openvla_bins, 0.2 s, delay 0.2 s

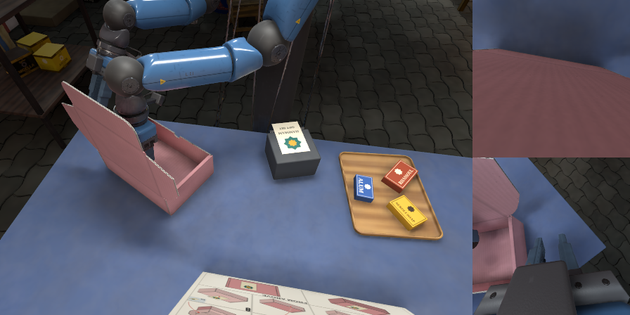R -376 -157 771, -38 88 29, -80 -47 37, 26. L -239 6 697, -12 73 68, -80 -47 37, 53. Base. Camera 638, 2 -63 -77

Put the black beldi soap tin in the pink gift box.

128 128 128 128 128 128 71 128 139 141 128 128 128 139 128 128 128
